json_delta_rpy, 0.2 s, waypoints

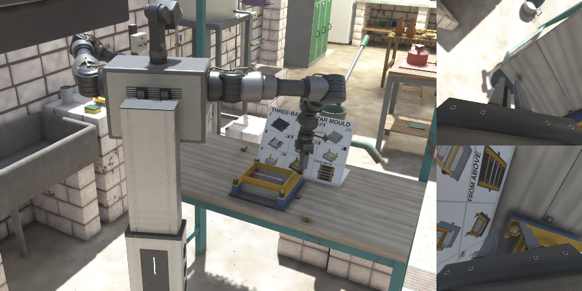R 344 -574 963, 1 0 -100, -98 -18 -1, 45. L 398 198 1074, 0 0 -100, 31 -95 0, 20. Base. Camera -1524 -358 1933, 90 8 -43, 9 -100 1

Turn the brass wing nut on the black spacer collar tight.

{"right": {"position": {"x": -6.0, "y": 34.4, "z": -0.2}, "rotation": {"roll": 0.1, "pitch": 0.5, "yaw": 8.0}}, "left": {"position": {"x": 0.2, "y": 0.6, "z": -0.8}, "rotation": {"roll": -0.2, "pitch": 0.3, "yaw": -0.4}}, "base": {"forward": -0.1, "left": 0.0, "turn_left": 0.0}}
